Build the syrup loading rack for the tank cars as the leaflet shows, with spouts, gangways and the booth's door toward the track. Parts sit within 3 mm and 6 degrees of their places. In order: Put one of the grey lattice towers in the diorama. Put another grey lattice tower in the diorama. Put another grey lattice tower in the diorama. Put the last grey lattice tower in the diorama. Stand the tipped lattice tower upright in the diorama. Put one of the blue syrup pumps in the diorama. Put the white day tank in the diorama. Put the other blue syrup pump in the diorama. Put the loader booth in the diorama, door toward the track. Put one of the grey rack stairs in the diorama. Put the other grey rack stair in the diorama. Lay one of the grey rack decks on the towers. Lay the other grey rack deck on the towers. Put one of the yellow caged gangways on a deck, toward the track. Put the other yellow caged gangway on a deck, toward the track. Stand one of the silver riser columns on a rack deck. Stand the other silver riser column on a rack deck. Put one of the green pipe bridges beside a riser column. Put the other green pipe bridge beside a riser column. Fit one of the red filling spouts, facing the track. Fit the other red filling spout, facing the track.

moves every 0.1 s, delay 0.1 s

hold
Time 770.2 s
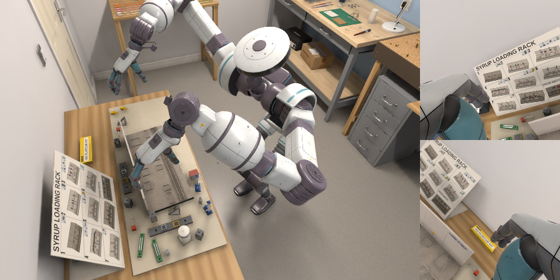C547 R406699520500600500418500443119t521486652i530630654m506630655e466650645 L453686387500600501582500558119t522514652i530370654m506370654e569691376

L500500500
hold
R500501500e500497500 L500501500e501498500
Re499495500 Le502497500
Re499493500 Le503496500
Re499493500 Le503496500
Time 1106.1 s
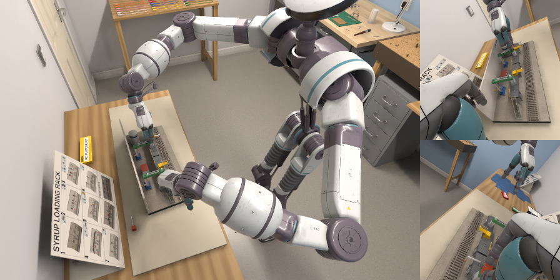C547 R429736473502600497528496404003t522541654i524573655m509555585e471666594 L465719383500600500579500439079t523509653i522373654m509446593e586697332

hold
hold
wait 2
R500502500t500504499i500496499 L497503499500498499500t500494501i500509502
R500504500t500501500i500499500 L494507498501496499500t500491501i500512502
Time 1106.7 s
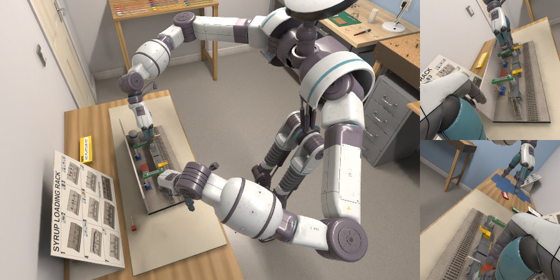C547 R429736473502600497528496404003t522541654i524573655m509555585e471666594 L465719383500600500579500439085t522513652i522371653m509446593e586697332

Rt500499500i500501500 L491509498502494499500t500489501i500513501
L490510497502493500500t499489500i499511500
Rt500499500i500501500 L488510497502491499500t499489500i500510500
R500499500t500499500i500501500 L487512496502490499500t499489500i500510500
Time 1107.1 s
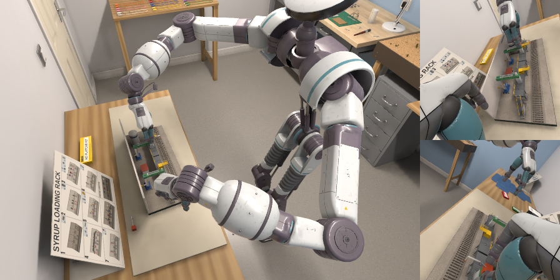C547 R429737473502600497528496404005t522540654i524575656m509555585e471666594 L461723382501600502584501446062t522499653i521388654m509446593e585699333

R500491501t501496500i500504500 L485513496502488499500t500489500i500511500
R500483504500502500500t500494500i499507500m500500502 L484514495502487500500t500489500i500511500
R499478514500505500500t499496500i499505500m500500503e507486516 L482515495503486500500t500490500i500511500
R499480525501508500500i499503499m500501504e512484526 L481516494503486500500t500490500i501511500
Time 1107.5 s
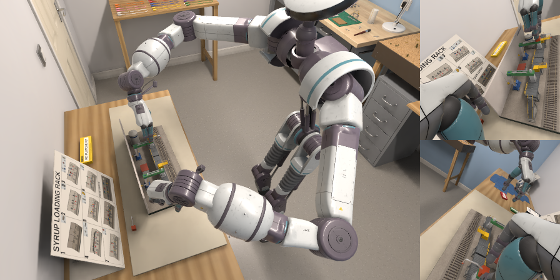C547 R429733474502600497526496404012t522535654i524580656m509555586e471665595 L455728381502600506592501461041t521485653i521401655m509446593e583702335

R497482537501512501500t499500499m500500503e518484535 L480517494503485500500t500491500i501511500
R498486543501514500500m500500503e522488540 L479519494503483500500t500491500i501511500
R497488546501515500500e525489541 L478519494503483500500t500491500i500504500
R497490544502515500500m500500502e525490537 L479518494503483500500t500495500
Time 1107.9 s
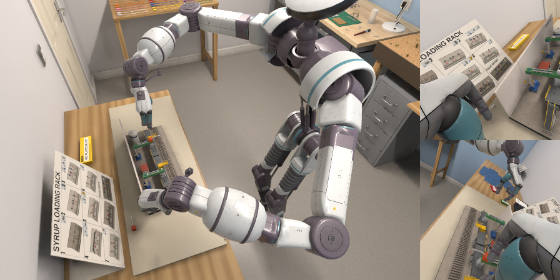C547 R428726488501600498510498401013t521535653i523581655m509555590e478659608 L447735378501599512598501482023t521474653i523415655m509446593e579706338

R497492540502513500500i500499500m500500502e524492533 L480518494503484501500t501494499i501508499m500500499
R498492536501512500500e522493528 L480517493503484501500t501500500i500501500m500499500
R498493530501510500500m500500502 L481518494503485501500t500498500i500501500m500500501
R498491525501509500500 L482515494503486502500t500494499i500504499m500500499
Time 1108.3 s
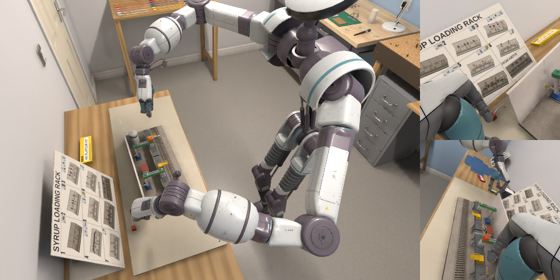C547 R428723504500600500491500400013t521535653i523581655m509555592e488655621 L439742376498598517600501504017t522469653i523418654m509445592e576711342

R498494515 L483515496502487502500t501485497i502514497m500500496
L484514495502487501500t500499500i500499500m499500500
L485513496502488501500m500500502
R500500499 L486513495502489502500i499491502
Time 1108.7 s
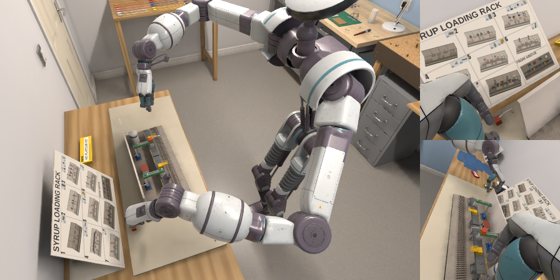C547 R427721510500600500485500401013t521535653i523581655m509555593e493654626 L432748375494598521598502522007t522462652i524423653m508446591e572716347

L487512496502490502500
L488510497501490501500
L489509497501491501500
L490509498501492501500
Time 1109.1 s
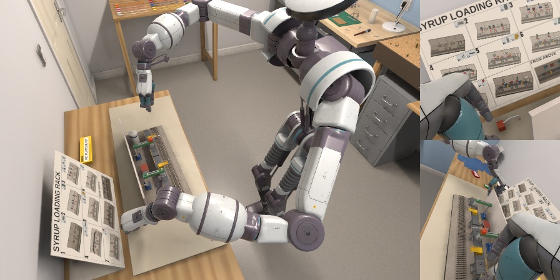C547 R427720510500600500486500401013t521535653i523581655m509555593e493654626 L426752373489597523593502536014t521466653i523417655m509446593e569720351

L494506498
L498502500500498501500
L500500500
hold
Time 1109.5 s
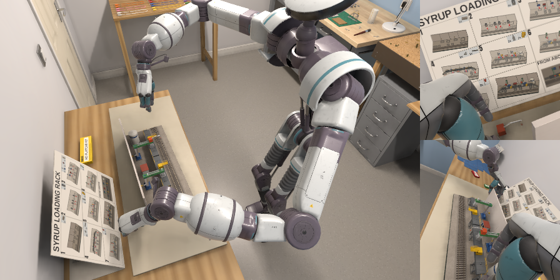C547 R427721510500600500486500401013t521535653i523581655m509555593e493654626 L424754373487596523591503541015t521466653i523417655m509446593e568722353

hold
L494505504
L489510507
L488515508
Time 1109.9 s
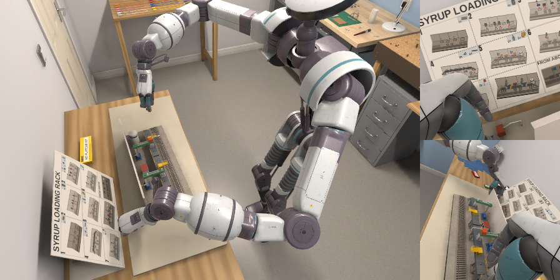C547 R427721509500600500486500401013t521535653i523581655m509555593e493654626 L423756374487596523591503541015t521466653i523417655m509446593e567722353

L492514505499499500500
L496513503
L499511500
L500507499
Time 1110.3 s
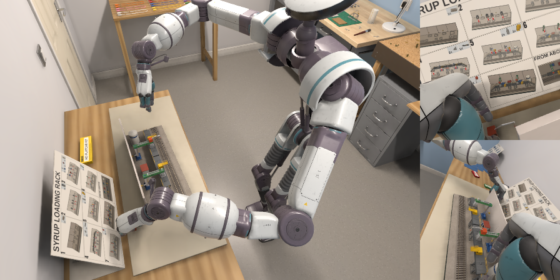C547 R427721510500600500486500401013t521535653i523581655m509555593e493654626 L420761375487597522591503542015t521466653i523417655m509446593e564724357

hold
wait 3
Lt500499500i500501500
L500501500t500495500i500505500
L500501500501501500500
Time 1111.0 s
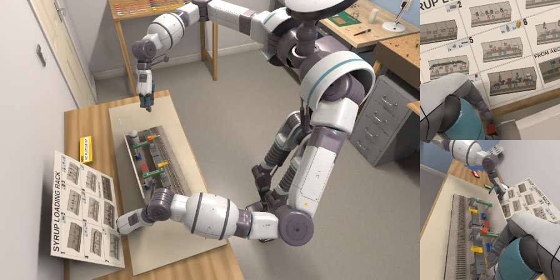C547 R427721510500600500486500401013t521535653i523581655m509555593e493654626 L420762375487597522591503542014t521466653i523417655m509446593e565725357

Li500505500
L500501500t500496500i501505500
Lt500496500i501505500
Lt500496500i501505500
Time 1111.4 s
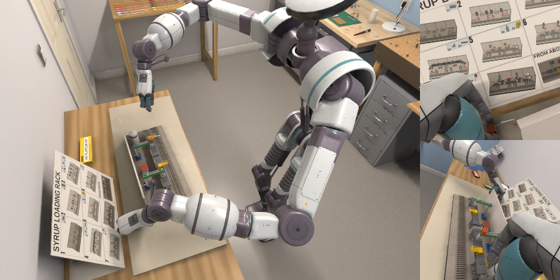C547 R427721510500600500486500401013t521535653i523581655m509555593e493654626 L420762375487596523591503541008t522463653i524423655m509446593e565725357

Lt500495500i500505500
L499498500t500497500i500501500
L499495500t500496499i500503499m500500499
L499490500m500500496e500495495
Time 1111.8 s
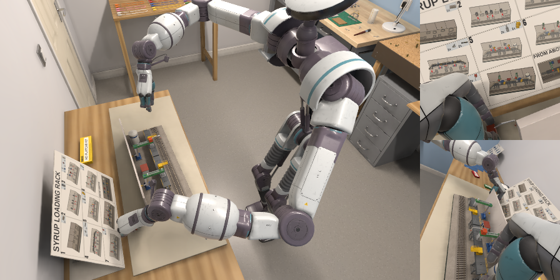C547 R427721510500600500486500401013t521535653i523581655m509555593e493654626 L420762376487596523591502541004t521461654i524427655m509446593e565725357

L500487499t500495499i501506499e500494495
L501490499m500500496e500495497
Lm500500496e500498499
hold
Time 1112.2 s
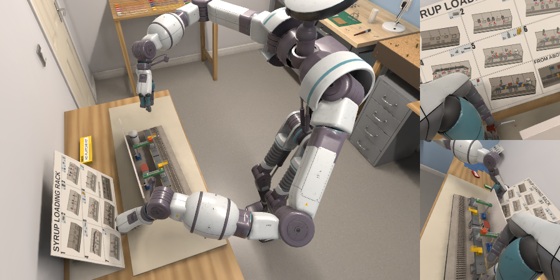C547 R427720510500600500486500401013t521535653i523581655m509555593e493654626 L420758375487596523591503541003t521460654i524428656m509445589e564723356

L500502500500500500500
hold
L499493500
L500482501
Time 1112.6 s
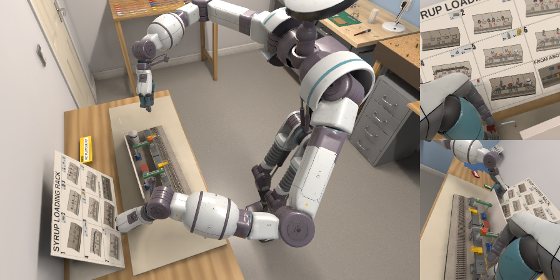C547 R427721510500600500486500401013t521535653i523581655m509555593e493654626 L420758375487596523591503541003t521460654i524428656m509445586e564723355

L500468501
L501460501500501500500
L502454504500504500500
L504449510500508500500
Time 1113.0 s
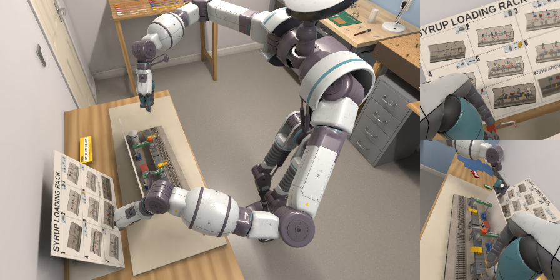C547 R427721510500600500486500401013t521535653i523581655m509555593e493654626 L420747376486596523591503541003t521460654i524428656m509445586e563720354

L508452520500516499500
L513463530500524499500
L515476536500529499500e497485492
L516488539501531499500
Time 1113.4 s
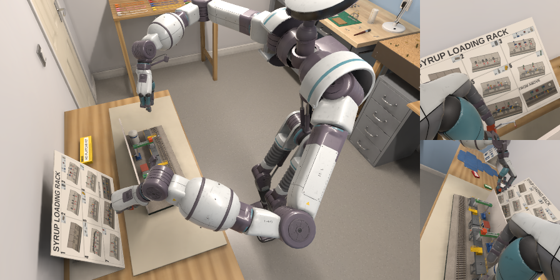C547 R427721510500600500486500401013t521535653i523581655m509555593e493654626 L423729383491597524598503522003t521460654i524428656m509445586e560713350

L516494539501532499500
L516500540501532499500t501494498m500500499
L516503540501532499500
L515504540501531499500m500500499
